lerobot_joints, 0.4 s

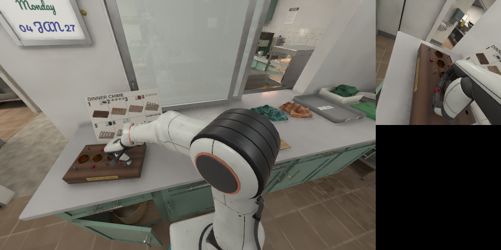R joints -37 7 117 30 25 -55, 484 402 976, 3 5 -100, 56 82 6, 5, tips 25 46 154, 25 83 157, 9 62 96, -14 59 86, -30 57 77. Torso joints 486. Base. Camera 24 139 1563, 75 -17 -64, -21 -98 0
{"j1.pos": -36.6, "j2.pos": 6.8, "j3.pos": 116.7, "j4.pos": 30.2, "j5.pos": 24.7, "j6.pos": -55.4, "grip.pos": 4, "thumb_x.pos": 24.9, "thumb_y.pos": 46.3, "thumb_z.pos": 154.5, "index_x.pos": 25.5, "index_y.pos": 82.8, "index_z.pos": 157.0, "middle_x.pos": 9.0, "middle_y.pos": 62.5, "middle_z.pos": 96.0, "ring_x.pos": -13.7, "ring_y.pos": 59.0, "ring_z.pos": 85.7, "little_x.pos": -30.2, "little_y.pos": 57.3, "little_z.pos": 77.4, "t1.pos": 485.7, "forward.pos": 0.0, "left.pos": 0.0, "turn_left.pos": 0.0}

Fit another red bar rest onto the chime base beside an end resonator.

{"j1.pos": -36.5, "j2.pos": 6.3, "j3.pos": 116.2, "j4.pos": 28.5, "j5.pos": 25.7, "j6.pos": -54.1, "grip.pos": 7, "thumb_x.pos": 24.8, "thumb_y.pos": 43.8, "thumb_z.pos": 154.9, "index_x.pos": 24.5, "index_y.pos": 86.3, "index_z.pos": 156.4, "middle_x.pos": 9.0, "middle_y.pos": 62.6, "middle_z.pos": 95.8, "ring_x.pos": -13.8, "ring_y.pos": 59.0, "ring_z.pos": 85.2, "little_x.pos": -30.3, "little_y.pos": 57.4, "little_z.pos": 76.8, "t1.pos": 485.7, "forward.pos": 0.0, "left.pos": 0.0, "turn_left.pos": 0.0}
